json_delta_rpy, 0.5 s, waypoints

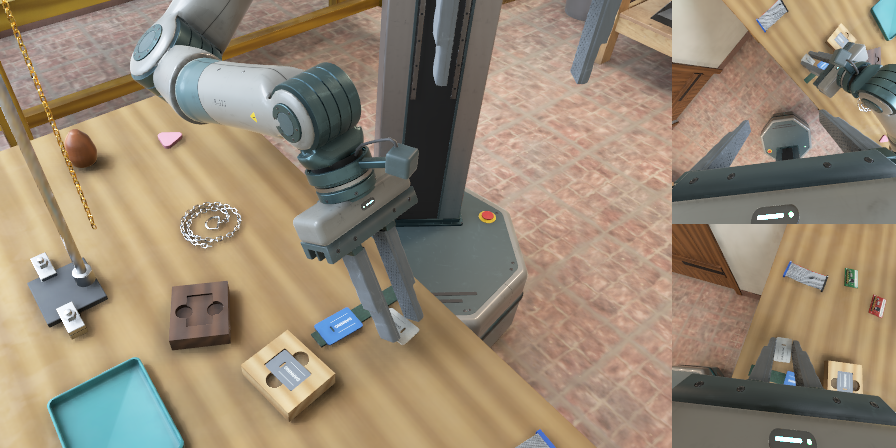R 721 -167 42, 37 35 -86, 68 -73 0, 29. L 600 -63 290, 0 0 -100, 0 -100 0, 128. Camera 1134 -248 616, -70 2 -71, 2 100 0

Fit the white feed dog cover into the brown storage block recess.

{"right": {"position": {"x": -27.9, "y": -190.0, "z": 24.3}, "rotation": {"roll": 3.2, "pitch": 0.3, "yaw": -27.6}, "grip": 0.19}, "left": {"position": {"x": -0.1, "y": -0.3, "z": 0.0}, "rotation": {"roll": 0.0, "pitch": -0.1, "yaw": 0.0}}}
